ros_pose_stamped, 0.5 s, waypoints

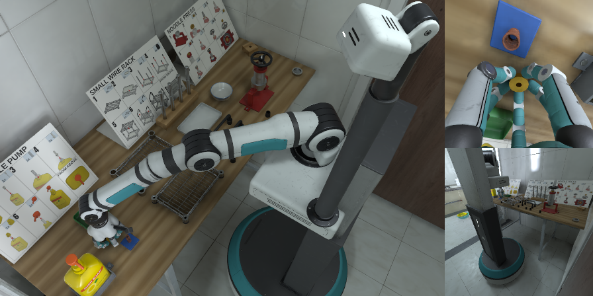R 548 520 776, 0 0 -100, 54 84 0, 27, tips 0 -21 146, 19 -7 148, 12 17 148, -13 18 147, -20 -7 148. Base. Camera -77 734 2093, 32 -48 -82, -83 -56 1
pose: {position: {x: 0.5481, y: 0.5195, z: 0.7761}, orientation: {x: -0.284, y: -0.959, z: 0.001, w: 0.001}}
gripper: {position: 0.0270}
thumb: {thumb_x: 0.0000, thumb_y: -0.0214, thumb_z: 0.1464}
index: {index_x: 0.0195, index_y: -0.0066, index_z: 0.1478}
middle: {middle_x: 0.0121, middle_y: 0.0168, middle_z: 0.1478}
ring: {ring_x: -0.0134, ring_y: 0.0180, ring_z: 0.1473}
little: {little_x: -0.0198, little_y: -0.0065, little_z: 0.1476}
base: {forward: 0.0000, left: 0.0000, turn_left: 0.000}

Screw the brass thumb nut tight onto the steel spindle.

pose: {position: {x: 0.5495, y: 0.5084, z: 0.8111}, orientation: {x: -0.284, y: -0.959, z: 0.002, w: 0.001}}
gripper: {position: 0.0089}
thumb: {thumb_x: 0.0000, thumb_y: -0.0098, thumb_z: 0.1423}
index: {index_x: 0.0073, index_y: -0.0025, index_z: 0.1406}
middle: {middle_x: 0.0040, middle_y: 0.0047, middle_z: 0.1405}
ring: {ring_x: -0.0042, ring_y: 0.0058, ring_z: 0.1401}
little: {little_x: -0.0066, little_y: -0.0024, little_z: 0.1403}
base: {forward: 0.0000, left: -0.0001, turn_left: 0.000}
